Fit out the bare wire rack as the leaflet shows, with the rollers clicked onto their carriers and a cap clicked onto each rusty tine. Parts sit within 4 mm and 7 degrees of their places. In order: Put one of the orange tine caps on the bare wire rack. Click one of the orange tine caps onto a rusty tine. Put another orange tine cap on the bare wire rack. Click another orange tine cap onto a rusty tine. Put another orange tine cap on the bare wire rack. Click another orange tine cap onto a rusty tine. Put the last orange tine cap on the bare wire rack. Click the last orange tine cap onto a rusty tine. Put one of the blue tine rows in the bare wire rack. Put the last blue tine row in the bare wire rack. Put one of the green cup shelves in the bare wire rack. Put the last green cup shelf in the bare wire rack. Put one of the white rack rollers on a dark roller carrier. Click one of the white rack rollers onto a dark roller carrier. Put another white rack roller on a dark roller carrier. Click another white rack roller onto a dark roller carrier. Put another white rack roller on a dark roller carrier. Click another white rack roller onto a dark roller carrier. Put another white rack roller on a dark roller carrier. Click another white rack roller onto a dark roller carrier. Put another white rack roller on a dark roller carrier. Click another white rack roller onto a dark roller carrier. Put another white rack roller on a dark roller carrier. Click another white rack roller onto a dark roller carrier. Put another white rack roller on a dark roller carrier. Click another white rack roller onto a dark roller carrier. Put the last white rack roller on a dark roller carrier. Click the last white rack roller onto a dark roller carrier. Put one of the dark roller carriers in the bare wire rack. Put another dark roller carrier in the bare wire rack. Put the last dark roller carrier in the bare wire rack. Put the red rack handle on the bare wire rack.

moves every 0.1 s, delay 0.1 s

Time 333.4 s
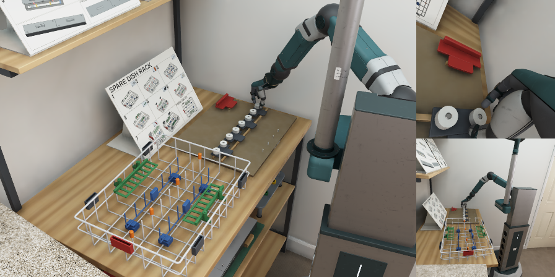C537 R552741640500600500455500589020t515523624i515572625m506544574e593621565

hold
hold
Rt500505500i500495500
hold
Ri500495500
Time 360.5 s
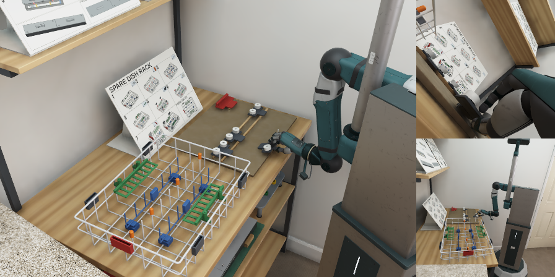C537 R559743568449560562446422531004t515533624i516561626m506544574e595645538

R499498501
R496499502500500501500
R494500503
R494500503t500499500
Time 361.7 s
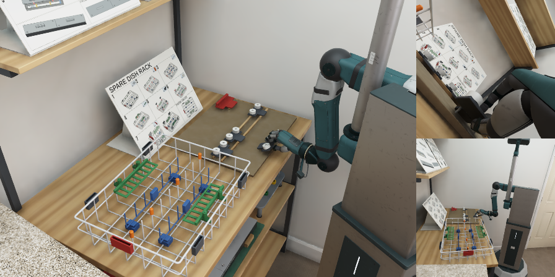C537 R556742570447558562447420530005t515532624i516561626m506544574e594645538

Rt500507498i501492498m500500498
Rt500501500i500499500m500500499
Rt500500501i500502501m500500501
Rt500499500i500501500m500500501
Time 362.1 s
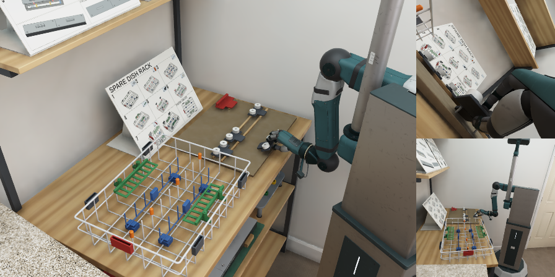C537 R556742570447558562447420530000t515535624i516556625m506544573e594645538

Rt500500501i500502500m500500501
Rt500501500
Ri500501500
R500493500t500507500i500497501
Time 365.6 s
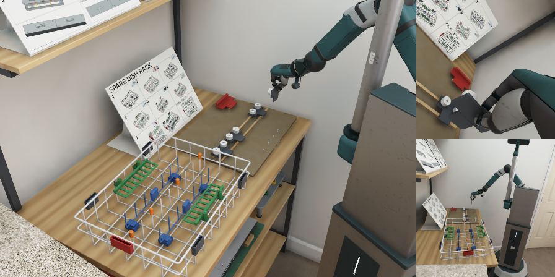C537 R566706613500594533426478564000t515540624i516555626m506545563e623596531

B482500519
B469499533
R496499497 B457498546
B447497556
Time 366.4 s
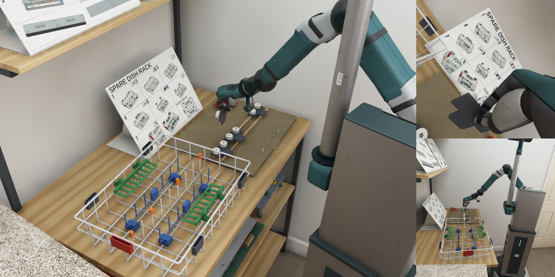C537 R507706567492594532412478543000t515540624i516555626m506545563e587596506

B435496568
B440496562
B447497554
R501500500t503514495 B457498545
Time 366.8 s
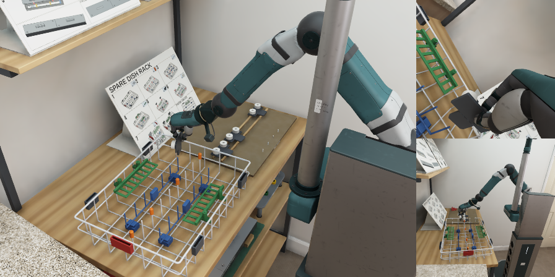C537 R475706528487594530406478527000t515540624i516555626m506545563e560596477

B469499532
R502500502 B482499519
B492499507
R501500502 B493499500
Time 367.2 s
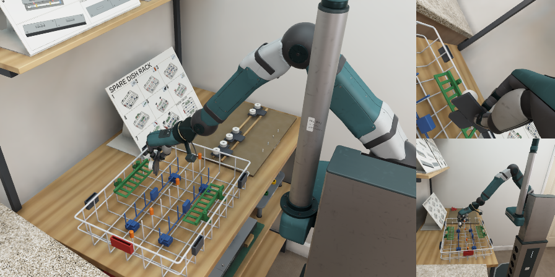C537 R459706502484594529404478518000t515540624i516555626m506545563e549596461

R501500501 B486499498
B475500496
B466500493
B457500492
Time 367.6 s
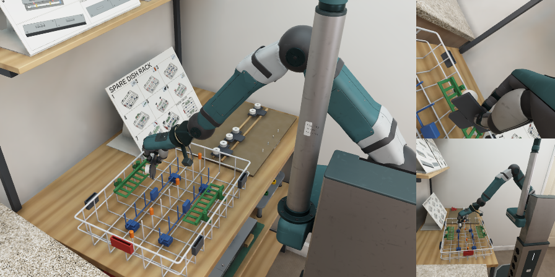C537 R456706497484594529404478518000t515540624i516555626m506545563e546596456

B450500491
B443500489
B438500489
B433501488
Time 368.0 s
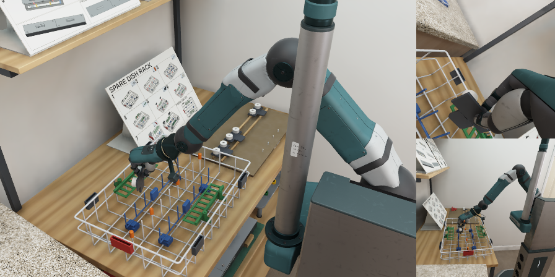C537 R447706481484594529405478520000t515540624i516555626m506545563e538596439

B429501487
B426501488
B426501489
B426501488
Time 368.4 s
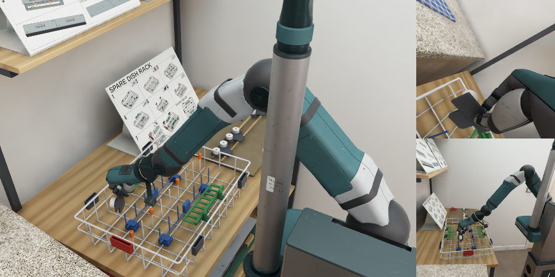C537 R436706460485594530405478523000t515540624i516555626m506545563e525596415

B428501489
B431501490
B434501490
B439501491
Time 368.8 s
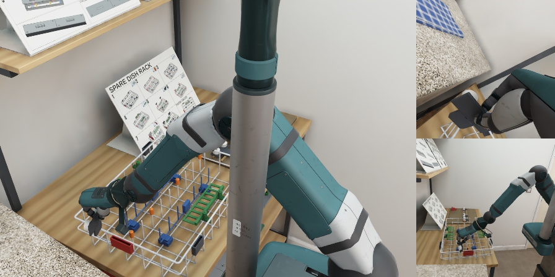C537 R423706439486594530406478526000t515540624i516555626m506545563e511596392

B446501493
B454500494
B462500496
B470500496
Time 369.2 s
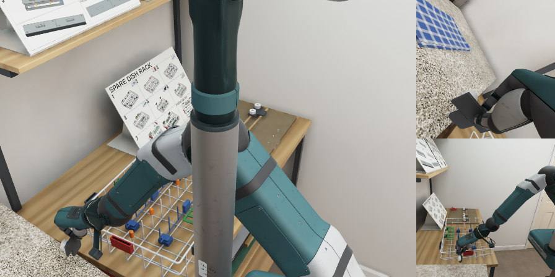C537 R414706424487594531407478528000t515540624i516555626m506545563e500596374

B478500496
B488500498
hold
hold
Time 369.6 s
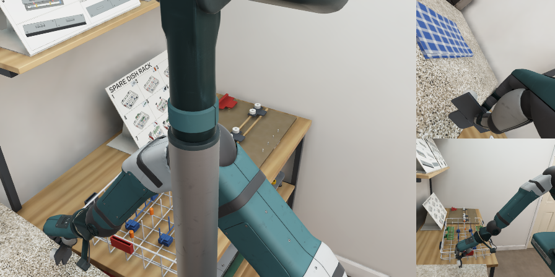C537 R410706418487594531407478529000t515540624i516555626m506545563e495596366

hold
hold
R497500514500502500500 B500500500
R495500531500504500500
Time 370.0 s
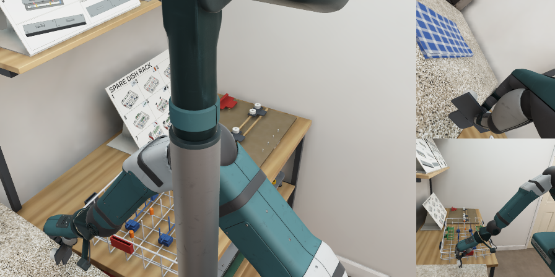C537 R410706419487594531407478529000t515540624i516555626m506545563e495596366

R493500544500505500500
R493499548500506500500
R495499550500506500500
R497499552500506500500
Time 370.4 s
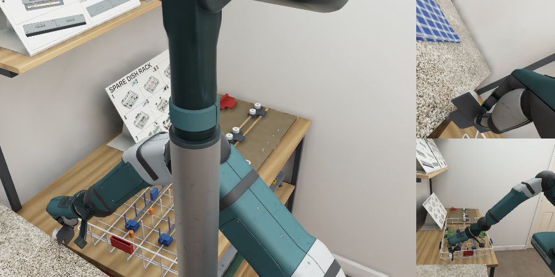C537 R407706437490594531409478537000t515540624i516555626m506545563e493602372

R499499552500506500500
R501499552500506500500
R502499551500506500500
R504499551500506501500
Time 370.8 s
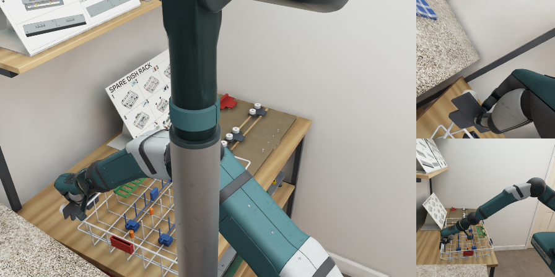C537 R407706458494595531413480545000t515540624i516555626m506545563e492611381

R505500550501506501500
R506501547501505500500
R505507535501504500500
R504514522
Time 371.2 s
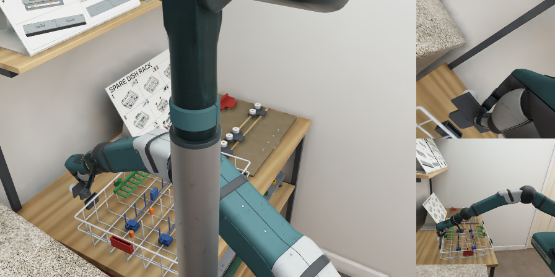C537 R408706475496595532416480551000t515540624i516555626m506545563e492622390

R502512510
hold
hold
hold
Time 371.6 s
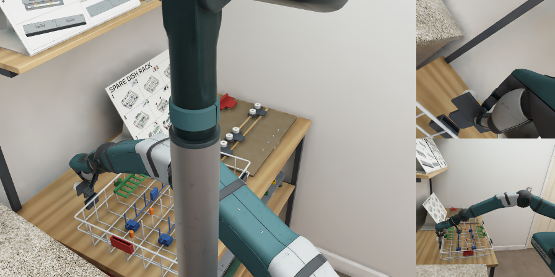C537 R409710481497595532417479552000t515540624i516555626m506545563e491629393

hold
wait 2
R500498499
hold
R500499500
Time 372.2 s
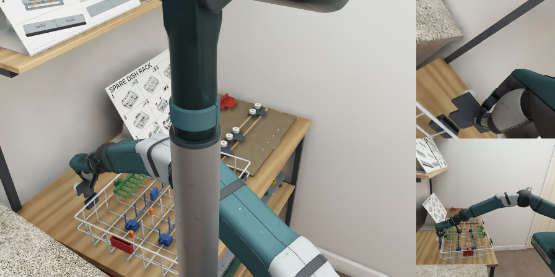C537 R409710481496594533417479552000t515540624i516555626m506545563e491628393

hold
R501500500
R501502499500499499500
R501504499500498498500
R501506499500498498500
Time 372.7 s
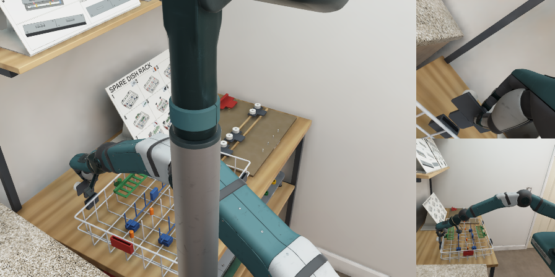C537 R410710481497594533417479552000t515540624i516555626m506545563e491628393

R501507499500499498500
R500507499
R500507500
R500507500
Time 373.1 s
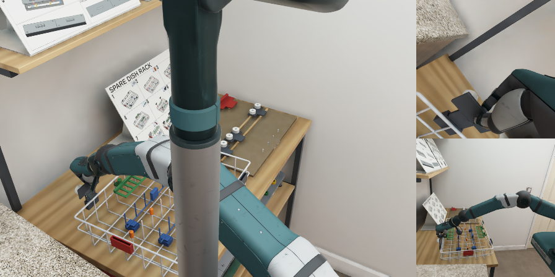C537 R410713481499595533416482550000t515540624i516555626m506545563e491630393

R501507500
R501507500
R501507500
R500508500
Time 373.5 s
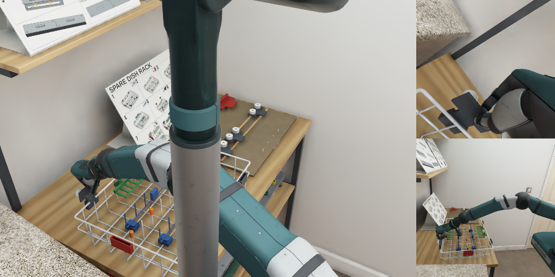C537 R410716481499595533416482550000t515540624i516555626m506545563e491632394

R500508500
R500506499
hold
hold
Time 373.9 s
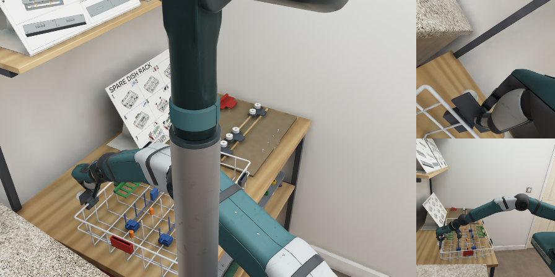C537 R410719481499595533416482550000t515540624i516555626m506545563e490634394

hold
Rt501507498i501493497
Rt501500500i500499500
Rt500498500i500502500
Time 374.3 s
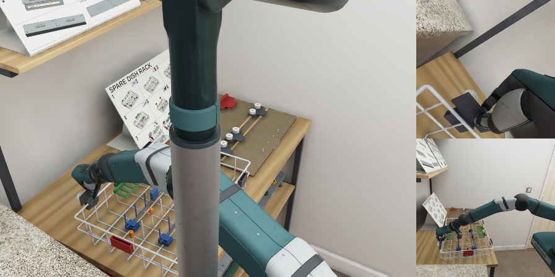C537 R410719481499595533416482550000t515540625i516555626m506545563e490634394

Rt500496500i499504500
Rt500491499i499509499m500500502
Rm500498506
Rt500495500i500505500m500499504
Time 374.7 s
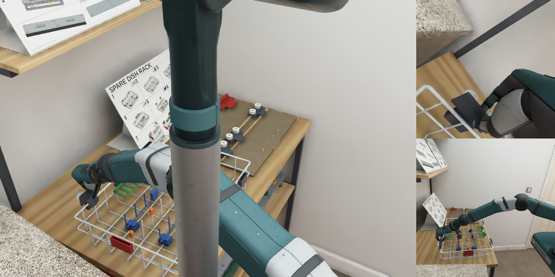C537 R410719481499595533416482550004t515533624i515561625m506545564e490634394

Ri500501500m500499506
Rm500500505
Rm500500505
Rm500500502
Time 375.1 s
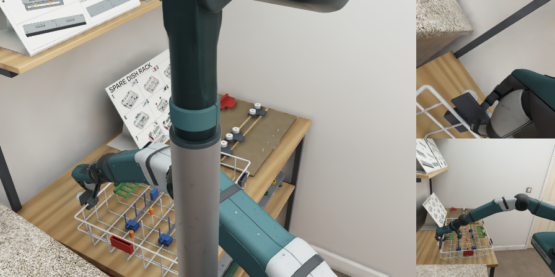C537 R410719481499595533416482550008t515530624i515564625m506543571e490634394

Rm500500502
hold
R500495500t500491500i500508500
R500487500
R501480500
R501476500
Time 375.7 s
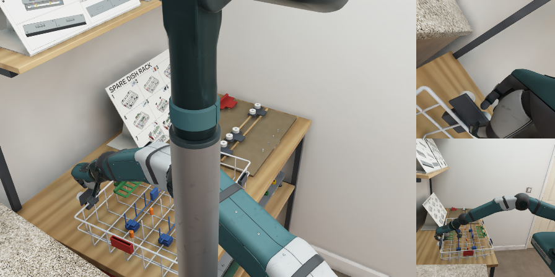C537 R410717481499595533416482550017t515524625i516570625m506543574e490633394

R497478492500499500500
R491485477499496498500
R486495463498494497500
R483502454497493496500
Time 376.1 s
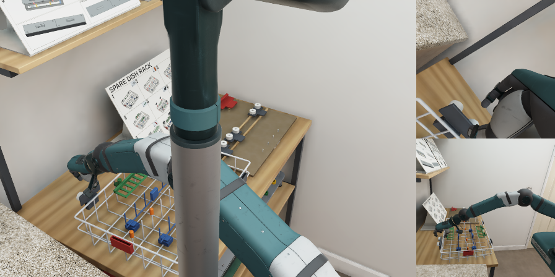C537 R408709477499595532414482549021t515521624i515572625m506543574e491626391

R483507450497493496500
R485508449497492496500
R486508447497492496500
R487508446496492495500
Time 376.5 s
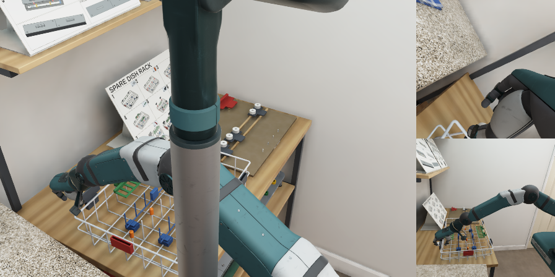C537 R402711458501596529409488540021t515521624i515572625m506543574e488619384

R488508447496492495500
R490508448497492496500
R493507452497493496500
R495506459498494496500
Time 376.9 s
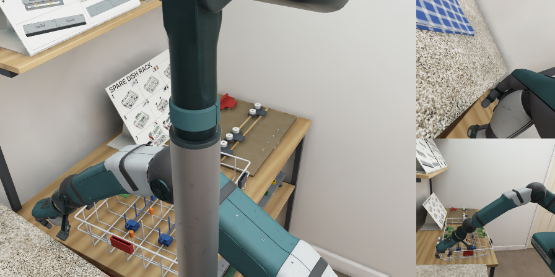C537 R397714436504597525405496530021t515521624i515572625m506543574e485615376

R497504472498496498500
R498502486499498499500
hold
hold
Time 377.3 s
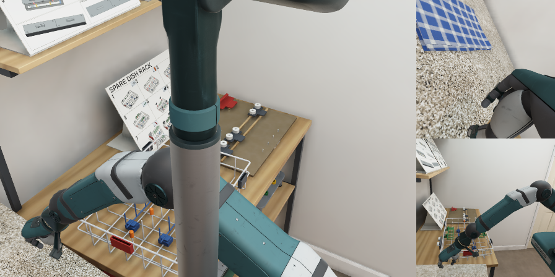C537 R396716424505597523403500524021t515521624i515572625m506543574e483612372

R500500499
B504500500
B514500500
B529500500
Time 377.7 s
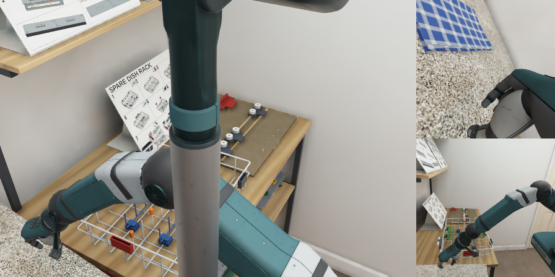C537 R396716425506597523403500524021t515521624i515572625m506543574e483613372

B544500500
B554500500
B560500500
B561500500
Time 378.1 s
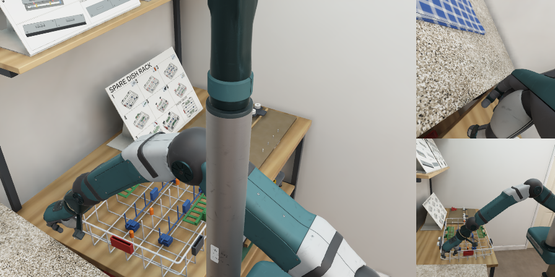C537 R407716440506597523403500524021t515521624i515572625m506543574e492613385

B557500500
B549500500
B536500500
B520500500
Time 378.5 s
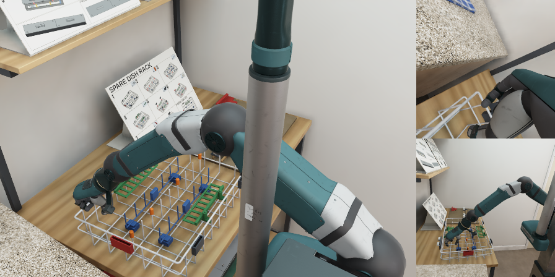C537 R419716457505597523403500524021t515521624i515572625m506543574e505613404

B508500500
B506500500
B512500499
B520500498
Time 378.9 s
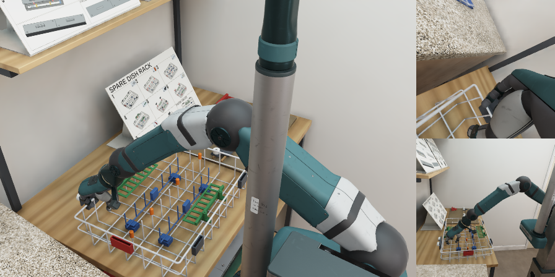C537 R422716462506597523403500524021t515521624i515572625m506543574e509613409

B527500498
B533500498
B540500497
B546500496
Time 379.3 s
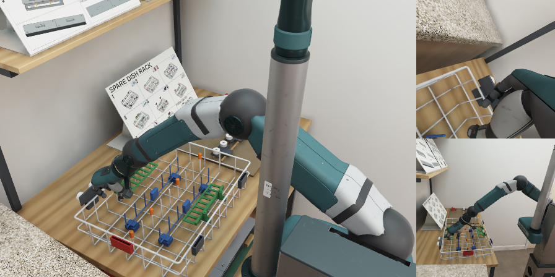C537 R429716472506597523403500524021t515521624i515572625m506543574e515613418

B552500496
B556500496
B561500496
B565500495
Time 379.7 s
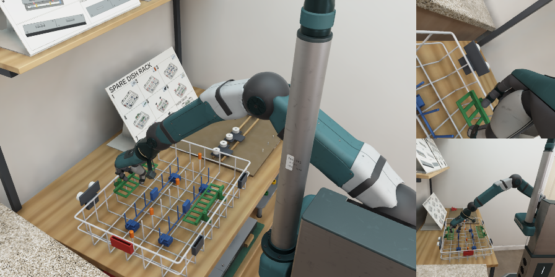C537 R442716492506597523403500525021t515521624i515572625m506543574e527613435

B570500495
B572500494
B574499494
B576499494
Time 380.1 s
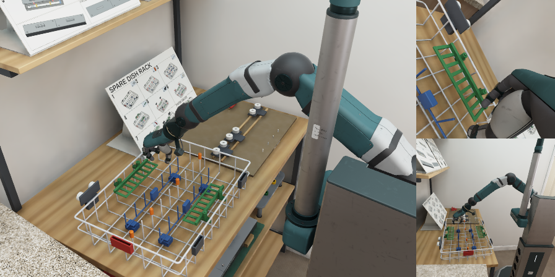C537 R461716517506597523404500527021t515521624i515572625m506543574e544613459

B577500496
B577500497
B577500494
B576499494
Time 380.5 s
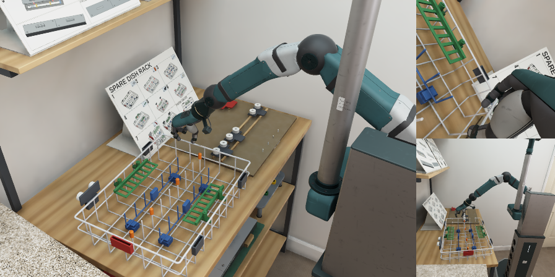C537 R481716545507597523404500528021t515521624i515572625m506543574e563613485

B574499494
B572500496
B570500497
B566500496
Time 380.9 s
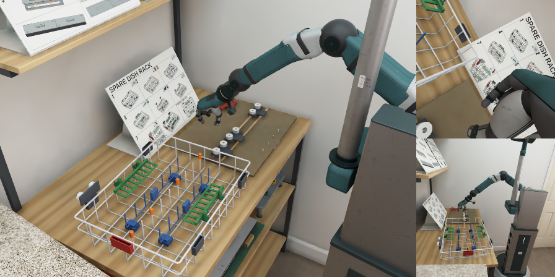C537 R501716571507597523404500529021t515521624i515572625m506543574e583613510

B562500495
B557500496
B552500495
B547500496
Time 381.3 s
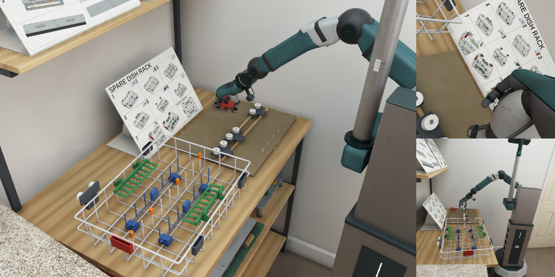C537 R518716592507597523405500530021t515521624i515572625m506543574e599613531

B541500497
B534500497
B528500498
B521500499
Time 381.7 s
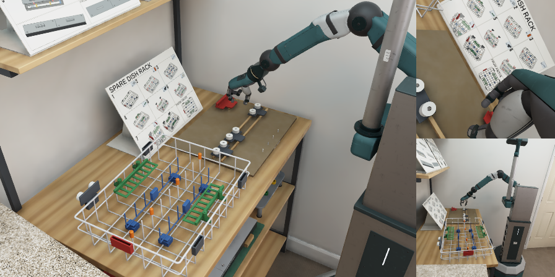C537 R529716606507597523405500531021t515521624i515572625m506543574e611613545

B514500499
B507500499
hold
hold
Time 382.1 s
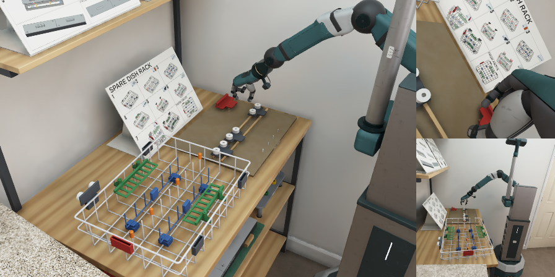C537 R533716611507597523405500532021t515521624i515572625m506543574e615613551

hold
hold
R496511489500498500500
R491522478500496500500
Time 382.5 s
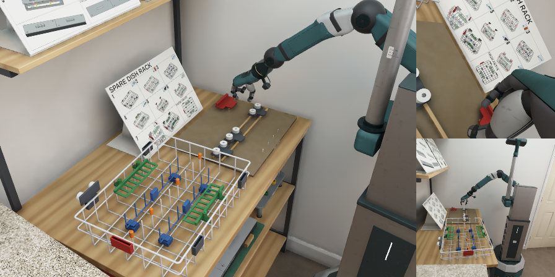C537 R532716610507597523405500532021t515521624i515572625m506543574e615613551

R488531470500495500500
R487531469500494500500
R489529470500494500500
R491523476500496500500
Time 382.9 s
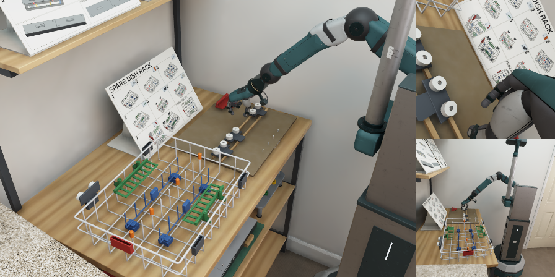C537 R527729598506597523403500524021t515521624i515572625m506543574e610617548

R495514485500498500500
hold
hold
hold
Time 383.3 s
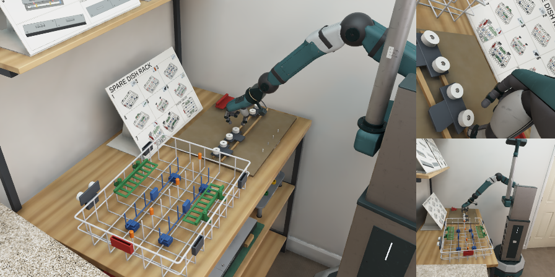C537 R526734594506597523402500521021t515521624i515572625m506543574e607621547

R500508499
R500517499501500501500
R500521499
R500519500
